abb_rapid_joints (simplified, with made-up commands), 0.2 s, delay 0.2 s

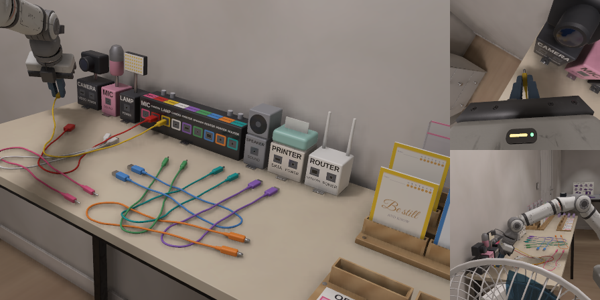R joints -15 36 72 1 44 -2, 769 194 60, 45 13 -89, 29 -96 0, 10. Torso joints 271. Camera -368 -555 508, 89 21 -41, 27 -96 8
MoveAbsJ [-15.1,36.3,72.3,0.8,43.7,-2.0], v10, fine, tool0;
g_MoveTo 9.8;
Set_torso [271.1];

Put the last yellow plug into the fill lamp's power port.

MoveAbsJ [-12.8,28.5,74.5,-7.9,50.0,16.3], v300, fine, tool0;
g_MoveTo 0.0;
